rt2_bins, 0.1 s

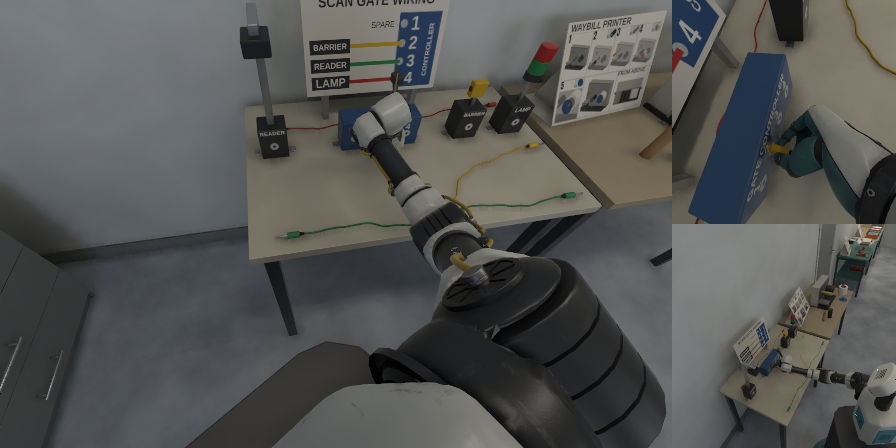R 540 -621 50, 72 1 -69, -43 -77 -47, 3, tips 13 33 124, 16 56 125, 7 46 63, -10 43 56, -22 42 51. Base. Head -40 52. Camera 73 -54 612, 43 -39 -81, -64 -77 3

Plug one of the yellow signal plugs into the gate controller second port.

0 128 128 128 128 128 128 255 128 128 128 128 128 128 128 128 128 128 128 128 128 128 128 128 128 128 128 128
